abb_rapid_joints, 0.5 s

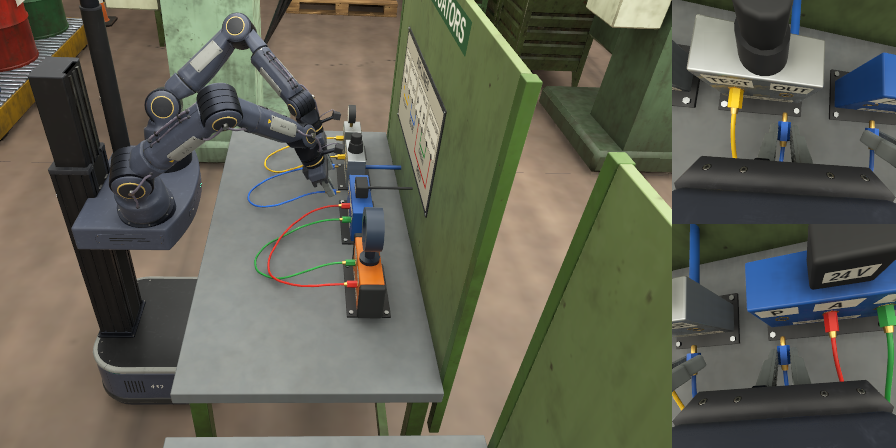R joints -7 49 17 89 -60 36 61, 598 -44 72, 42 11 -90, 0 -99 -12, 17. L joints 8 46 27 93 -65 38 56, 599 103 73, 42 -12 -90, -1 -99 13, 17. Torso joints 492. Base. Camera 514 -1435 1027, 6 79 -62, 100 -4 5
T_ROB_R: MoveAbsJ [-6.8,48.6,16.6,89.3,-60.1,35.9,61.0], vmax, fine, tool0;
T_ROB_R: g_MoveTo 16.7;
T_ROB_L: MoveAbsJ [7.6,46.3,27.2,92.5,-65.5,37.6,56.3], vmax, fine, tool0;
T_ROB_L: g_MoveTo 16.7;
Set_torso [492.4];
Set_base [0.0,0.0,0.0];

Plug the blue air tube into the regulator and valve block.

T_ROB_R: MoveAbsJ [-6.0,49.2,17.7,89.0,-61.5,36.4,61.8], vmax, fine, tool0;
T_ROB_R: g_MoveTo 0.0;
T_ROB_L: MoveAbsJ [8.0,46.8,27.5,92.2,-66.2,37.6,56.7], vmax, fine, tool0;
T_ROB_L: g_MoveTo 0.0;
Set_base [0.1,0.0,0.0];
